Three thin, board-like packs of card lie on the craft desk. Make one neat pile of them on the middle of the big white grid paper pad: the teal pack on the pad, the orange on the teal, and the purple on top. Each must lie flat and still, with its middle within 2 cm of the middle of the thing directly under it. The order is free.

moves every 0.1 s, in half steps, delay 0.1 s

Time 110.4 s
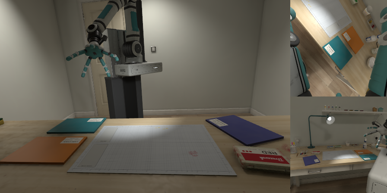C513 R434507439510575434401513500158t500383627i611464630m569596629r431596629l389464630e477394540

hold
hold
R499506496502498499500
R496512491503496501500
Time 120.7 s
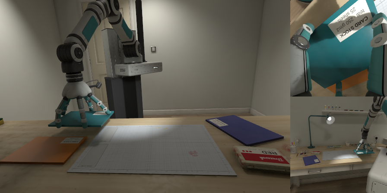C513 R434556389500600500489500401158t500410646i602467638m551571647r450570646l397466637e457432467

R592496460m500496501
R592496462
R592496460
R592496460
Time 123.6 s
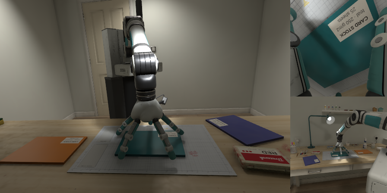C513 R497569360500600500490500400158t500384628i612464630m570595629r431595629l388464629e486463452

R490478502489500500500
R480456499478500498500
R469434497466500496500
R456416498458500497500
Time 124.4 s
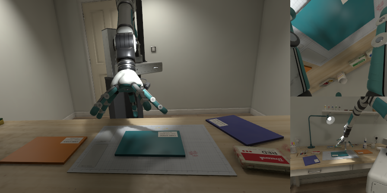C513 R478541357501584446490447416158t500383627i612463630m570595629r431595629l388464629e476425471

R421446496450502509500
R419464497457504510500
R418480498472504511500
R416490500487504511500
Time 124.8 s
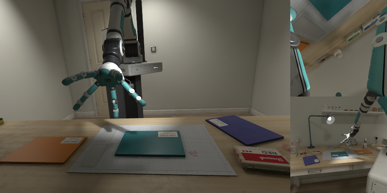C513 R460532355494564423493423436158t500383627i612463630m570595629r431595629l388464629e470420476

R416498500500506511500
R417504502510506509500
R418514504526504505500
R418524504539504502500
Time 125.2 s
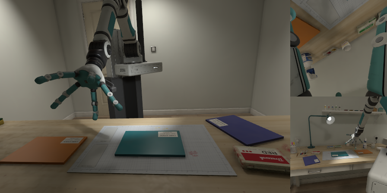C513 R442534356487570429496428430158t500383627i612463630m570595629r431595629l388464629e464422475

R416536505551504497500
R417546507555502493500
R424548508551502493500
R433544509546502493500
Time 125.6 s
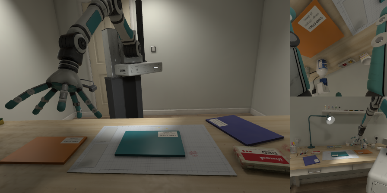C513 R424544357490592461492460409158t500383627i612463630m570595629r431595629l388464629e455435466

R444536511540500493500
R456524509533500491500
R462516508529500491500
R466514507525500492500
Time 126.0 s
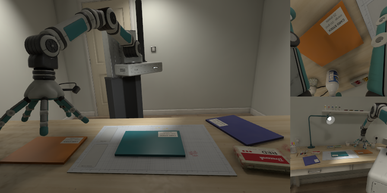C513 R414551359496599487491487401158t500383627i612463630m570595629r431595629l388464629e448455458

R470508505521500494500
R479502506517500495500
R490498506
hold
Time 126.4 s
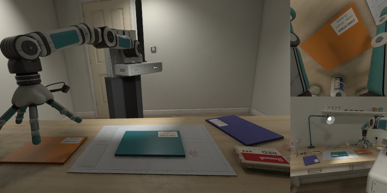C513 R409553361500600500491500400158t500383627i612463630m570595629r431595629l388464629e445474455

hold
hold
R501498502
R501508504e500518500
R501524504e499532498
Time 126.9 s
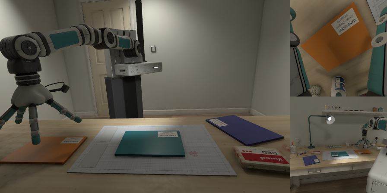C513 R409553361500600500491500400158t500383627i612463630m570595629r431595629l388464629e445475455

R501538504e500546500
R501542502e499552498
R501544502e499552498
R499534503e499540498
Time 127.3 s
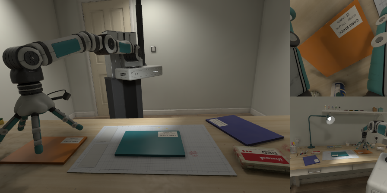C513 R409562361500600500491500400158t500383627i612463630m570595629r431595629l388464629e445485455

R500520504e497524499
hold
hold
hold
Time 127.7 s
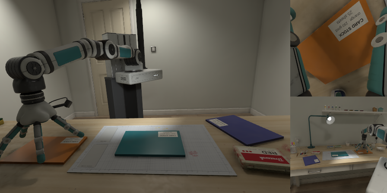C513 R409566361500600500491500400158t500383627i612463630m570595629r431595629l388464629e445487455

hold
hold
R501504502
R501512502
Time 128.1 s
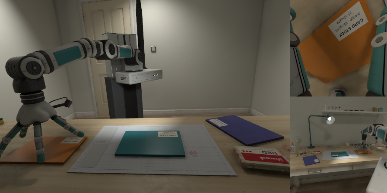C513 R409567361500600500491500400158t500383627i612463630m570595629r431595629l388464629e445488455

R501512504
R501508504
hold
R501500502
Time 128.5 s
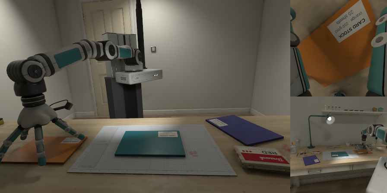C513 R409569361500600500491500400158t500383627i612463630m570595629r431595629l388464629e445489455

hold
hold
Ri501500499
Rt500504503i501500498m498497503r502498502
Rt500512510i502499498m492490509r507491509
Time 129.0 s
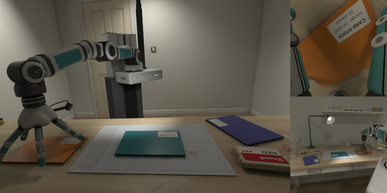C513 R409569361500600500491500400158t500384628i611464631m569595629r431594630l388464629e445489455

Rt500516513i504499496m488483514r510486512
Rt500520514i503499497m486481514r513482514
Rt500515510i501500499r511485510
Rm494492505r507491506
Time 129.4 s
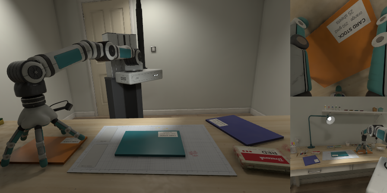C513 R409569361500600500491500400158t500405644i612464630m556576644r444577644l388464629e445489455

Rt500505503
hold
R500500504
R500506504
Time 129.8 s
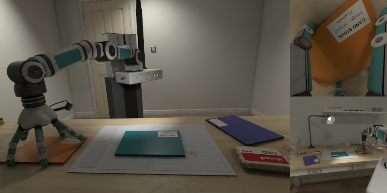C513 R409570361500600500491500400158t500410647i611464631m553573646r447573647l388464629e445489455

R501512502
R501510502
hold
Rt500502500
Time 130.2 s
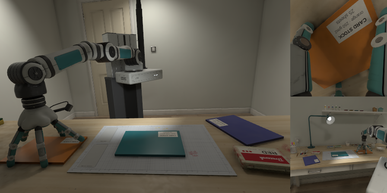C513 R409570361500600500490500400158t500409646i611464631m553573646r447573647l388464629e445491455

hold
Rt500504500m498498500r501498500
R501508504t500507501m496495500r503496500
Rt500508501
Rm496494501r504495501
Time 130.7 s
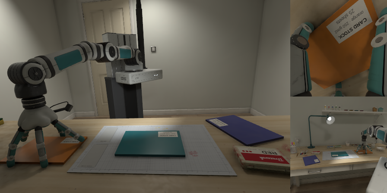C513 R409571361500600500490500400158t500409645i611464631m552572645r448572645l388464629e445491455

Rt500506502m499498502r504494501
Rt500503502r505493501
Rt500505503m497495502r502497502
Rt500507503i499500500m495494502r502496502l501500501
Ri498501502r502497502l502501502
R501504504i497501502r502496502l503501503
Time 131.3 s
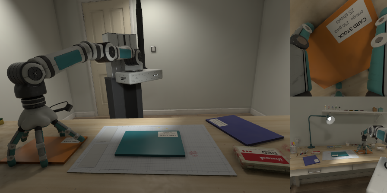C513 R409570361500600500491500400158t500410645i610464632m552571646r449571646l388464629e445491455

R501500504i499500501m497494502l504501503
R501496502l504501504
R501494502i501500499l504501503
R501490502l504501503
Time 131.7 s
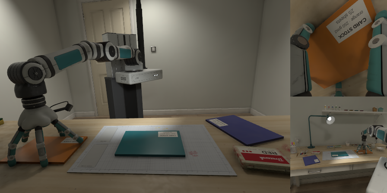C513 R409570361500600500491500400158t500410646i607465635m551571646r449571646l392465633e445490455

R501484504l506502504
R501474504i498500502
R503464503i497501502
R516456502
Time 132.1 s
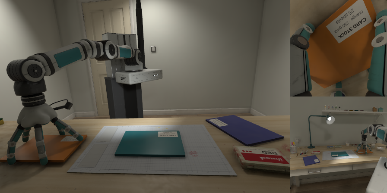C513 R409567361500600500490500400158t500410646i606466635m551571646r449571646l397467637e445486455

R531456503
R548460503i498501501
R562468504
R579476504502502499500
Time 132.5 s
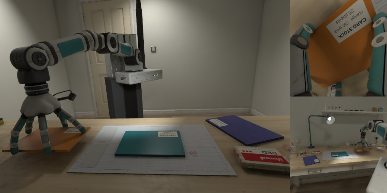C513 R417559361500600500490500400158t500410646i603467637m551571646r449571646l398467637e450474456

R589484504
R596492503
R596494503
R596496503
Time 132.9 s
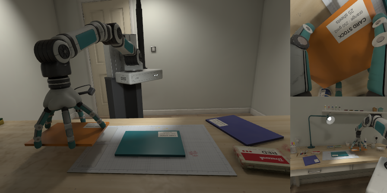C513 R437556361500600500490500401158t500410646i602467637m551571646r449571646l398467637e459465457

R597496501
R598496503
R596496503m499494501r501495501
R596496503
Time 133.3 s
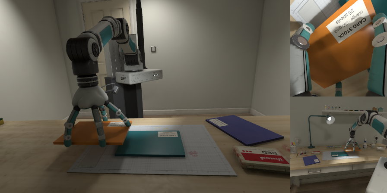C513 R459556361500600500490500401158t500410646i602467637m551571646r449571646l398467637e469461457

R595496501
R595502501499500498500
R593510502
R587520503
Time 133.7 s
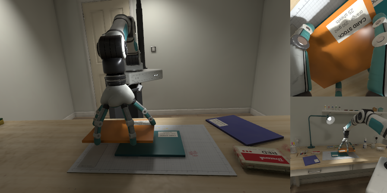C513 R480557360500600500490500401158t500410646i602467637m551570646r449570646l398467637e479462457

R576526502
R559530503
R542526503
R525518503
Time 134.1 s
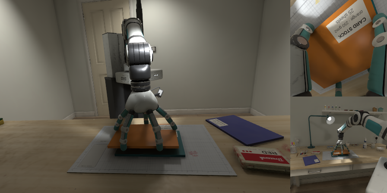C513 R495564360500600500490500401158t500410646i602467637m551570646r449570646l398467637e485466455

R511510502
R503506501
R499506503
R499502503
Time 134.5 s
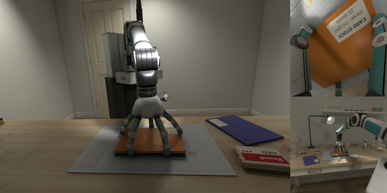C513 R498567360500600500490500401158t500410646i602467637m551570646r449570646l398467637e486468455

hold
hold
R501498502t500504501m500496501r500497501l499500500
Rt500495497i503499498m505504498r495505498l497499498
Rt500488493i507497495m511515492r488516491l493498495
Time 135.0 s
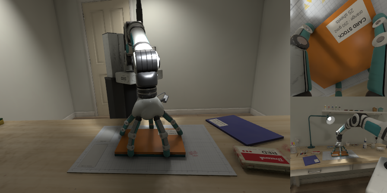C513 R498567360500600500490500401158t500410645i602467637m552570646r448570646l397467637e486468455

Rt500478485i509497492m516523485r486519487l491497492
Rt500479486i507497493m514521485r486520485
R499498503t500487490
Rt500494495
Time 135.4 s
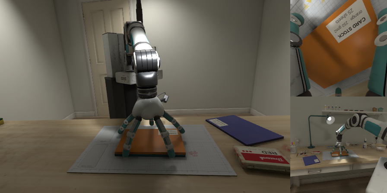C513 R498567360500600500490500401158t500387631i611464630m568593632r433591633l389464630e486468455

Rt500497497i501500499
hold
R503492503496502501500
R508482503491504499500
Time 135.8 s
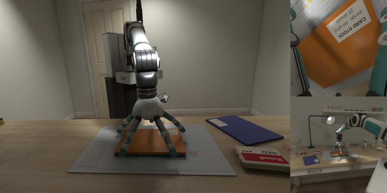C513 R498567360500600500489500401158t500383627i612464629m570596629r430595629l388464629e486467455

R517462506483506496500
R528440506472512494500
R542424509462518491500
R554418513457522484500
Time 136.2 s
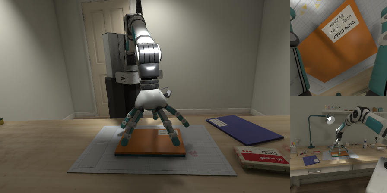C513 R503558360503599483482484403158t500383627i612464629m570596629r430595629l388464629e487449464

R559418513455524479500
R562422515454524475500
R563434514457522472500
R564448516457520467500
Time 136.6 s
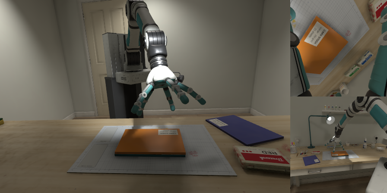C513 R515542362510588454463460416158t500383627i612464629m570596629r430595629l388464629e489435477

R562462516463518465500
R562472516472516466500
R562480516482516466500
R565488518494514468500
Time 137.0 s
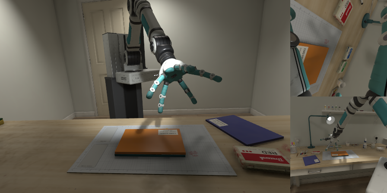C513 R530532365522566428438453437158t500383627i612464629m570596629r430595629l388464629e493427486

R566494519504512471500
R564500520513512473500
R556504517517512478500
R550508517522510485500
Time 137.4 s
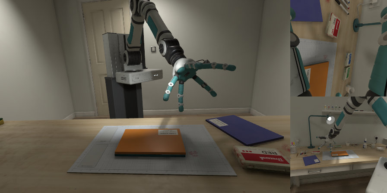C513 R545532369529564429423471443158t500383627i612464629m570596629r430595629l388464629e497428487

R544510515526510490500
R548516518532512494500
R555526519542516498500
R560536522550520502500
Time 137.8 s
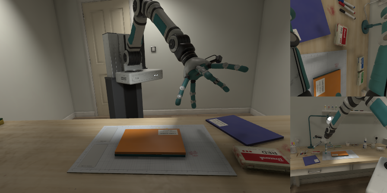C513 R556536372527577442417489446158t500383627i612464629m570596629r430595629l388464629e502432484

R561546525553522505500
R560548526552522507500
R557544525547522512500
R552536523542522514500
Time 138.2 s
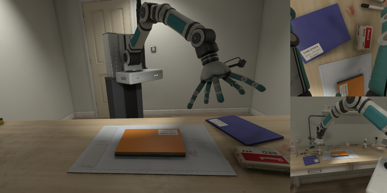C513 R569547378516595472408504460158t500383627i612464629m570596629r430595629l388464629e513448475

R545524521534520515500
R538516520529518514500
R527508515521512511500
R517502511514508508500
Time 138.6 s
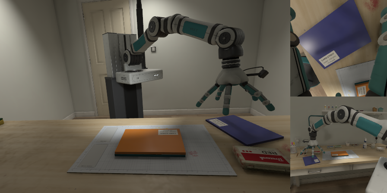C513 R578552383503600496403501475158t500383627i612464629m570596629r430595629l388464629e522468468

R507496506
R500498504
R496498501500500500500
hold
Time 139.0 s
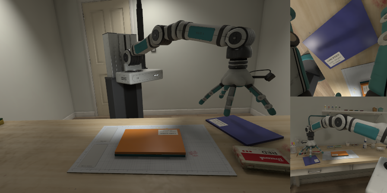C513 R580553384500600500403500477158t500383627i612464629m570596629r430595629l388464629e523472468

hold
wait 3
R496498500
hold
R496498501
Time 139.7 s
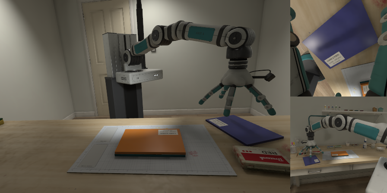C513 R580553384500600500403500477158t500383627i612464629m570596629r430595629l388464629e523472467

hold
hold
R501512497
R504528494
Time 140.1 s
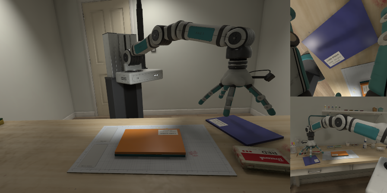C513 R580553384500600500403500477158t500383627i612464629m570596629r430595629l388464629e523474467

R506546489
R508554486
R506552489
R504542494
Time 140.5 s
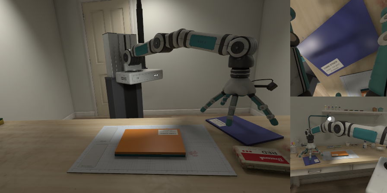C513 R582564381500600500403500477158t500383627i612464629m570596629r430595629l388464629e525489465

R499526498
R498514501
R497506503
R497502503
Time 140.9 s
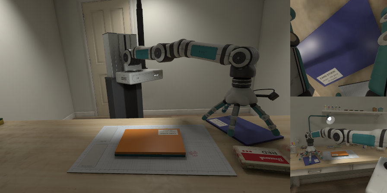C513 R582569380500600500403500477158t500383627i612464629m570596629r430595629l388464629e525496464

hold
hold
hold
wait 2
R496496506
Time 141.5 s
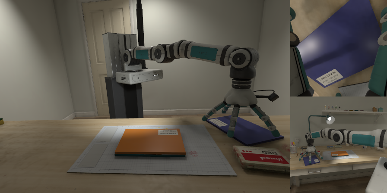C513 R582569380500600500403500477158t500383627i612464629m570596629r430595629l388464629e525496464

hold
R497496503
hold
hold
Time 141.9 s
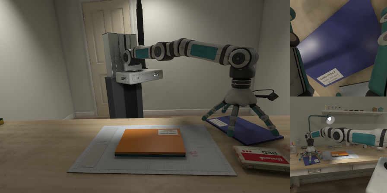C513 R582569381500600500403500477158t500383627i612464629m570596629r430595629l388464629e525494464

Rt500501501m499499501r501499500
Rt500507507m495494506r505494506
Rt500517513i501500500m489486512r511486512
Rt500520515m486481515r511486512l500500501
Rt500518512m489484511r511485511l501500501
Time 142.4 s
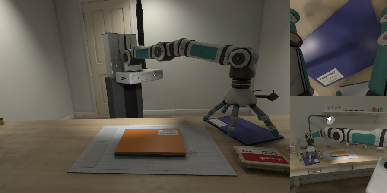C513 R582569380500600500403500477158t500394637i613463629m563587637r437587637l388464629e525494464

Rt500511507m492489507r508489507l500500501
Rr505492505
Rt500503502
hold
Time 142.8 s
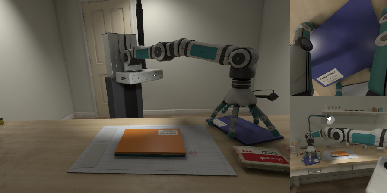C513 R582569380500600500403500477158t500409646i613464629m553574646r446574646l387463629e525494464

R497502503t500501500
R497510503
R497512503
R497508503r501500500
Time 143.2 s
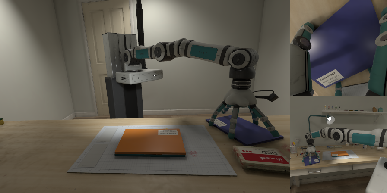C513 R582570380500600500403500477158t500409646i613464629m553573646r446573646l387463629e525495464

hold
Rt500501501
Rm500499501
Rt500505501m497496501r503496501
R496508501t500506500m497495500r504495500
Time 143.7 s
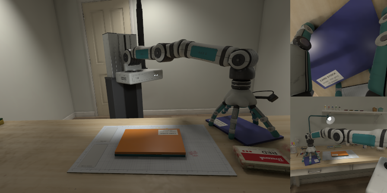C513 R582570381500600500403500477158t500410647i613464629m553573646r447573646l387463629e525495464

hold
Rt500501501m500499501r504494501
Rr504495502
Rt500507503i498500502m496494503r504495503l501500501
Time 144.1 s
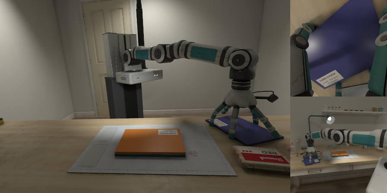C513 R582570380500600500403500477158t500409646i613464629m552573646r448571645l387463629e525496464

R497504503t500507502i495501504m496494502l503501503
R497500503i494502505l504501504
R497498503i494502505m497495501l504501504
R497494503i495502504l503501503
